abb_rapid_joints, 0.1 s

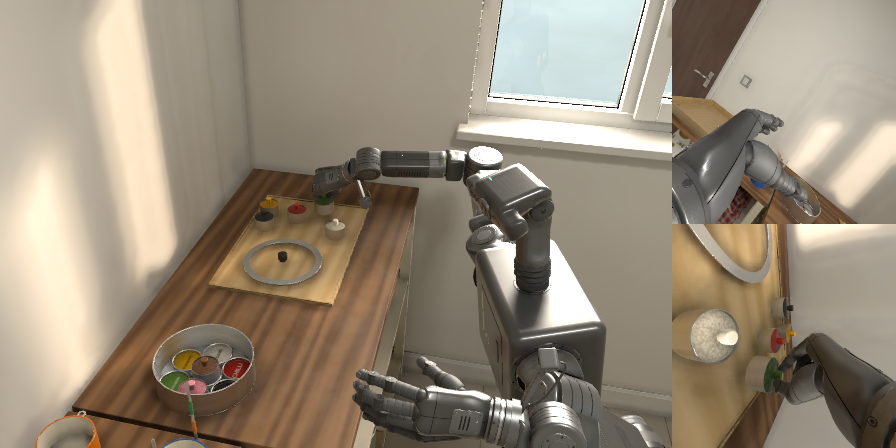R joints 69 104 -59 98 63 -46 -12, 427 -692 936, 8 -66 -74, 99 13 0, 3, tips 15 34 124, 16 59 125, 7 44 71, -10 41 63, -21 39 56. L joints 34 60 48 140 83 -76 94, 353 300 1219, 59 -80 -14, -79 -53 -29, 96, tips 15 12 123, 21 -106 124, 4 -106 125, -13 -107 122, -28 -104 102. Torso joints 181. Base. Camera 465 926 1858, -4 -84 -53, -100 4 1
T_ROB_R: MoveAbsJ [68.7,104.0,-59.3,97.9,63.0,-45.7,-12.0], vmax, fine, tool0;
T_ROB_R: g_MoveTo 2.7;
T_ROB_R: Set_thumb [15.2,33.7,123.9];
T_ROB_R: Set_index [16.1,59.0,125.1];
T_ROB_R: Set_middle [6.6,43.7,70.5];
T_ROB_R: Set_ring [-9.9,40.6,62.6];
T_ROB_R: Set_little [-20.8,39.5,56.3];
T_ROB_L: MoveAbsJ [34.5,59.9,48.1,139.5,82.5,-76.0,94.4], vmax, fine, tool0;
T_ROB_L: g_MoveTo 96.0;
T_ROB_L: Set_thumb [15.0,12.0,123.1];
T_ROB_L: Set_index [21.1,-105.6,124.2];
T_ROB_L: Set_middle [4.0,-106.2,125.3];
T_ROB_L: Set_ring [-12.6,-106.9,121.5];
T_ROB_L: Set_little [-28.2,-104.4,102.2];
Set_torso [180.6];
Set_base [0.0,0.0,0.0];

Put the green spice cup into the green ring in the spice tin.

T_ROB_R: MoveAbsJ [70.2,101.7,-51.5,98.9,65.7,-54.4,-16.1], vmax, fine, tool0;
T_ROB_R: g_MoveTo 0.0;
T_ROB_R: Set_thumb [16.1,44.7,120.7];
T_ROB_R: Set_index [17.7,48.0,121.3];
T_ROB_R: Set_middle [6.6,43.7,67.5];
T_ROB_R: Set_ring [-9.9,40.6,59.8];
T_ROB_R: Set_little [-20.4,39.5,54.6];
Set_base [-0.3,-0.1,0.0];
